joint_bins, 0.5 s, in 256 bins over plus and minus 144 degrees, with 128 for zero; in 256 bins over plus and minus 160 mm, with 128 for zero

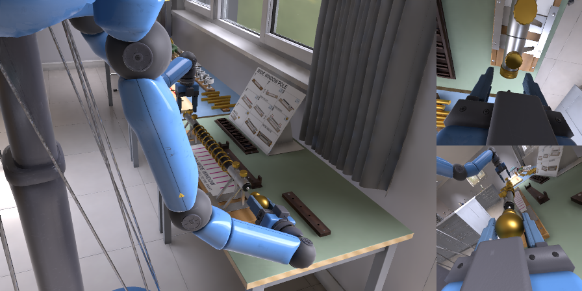R joints 20 9 59 85 -103 -91, 451 -122 113, 10 100 0, 92 -9 -37, 51. L joints 39 36 62 0 -99 -135, 518 569 138, 0 0 -100, -100 10 0, 60. Torso joints 696. Base. Camera -113 -860 781, 43 77 -46, 88 -47 4

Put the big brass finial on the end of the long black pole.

125 127 129 129 131 128 122 128 128 124 128 132 128 164 128 128 128 128
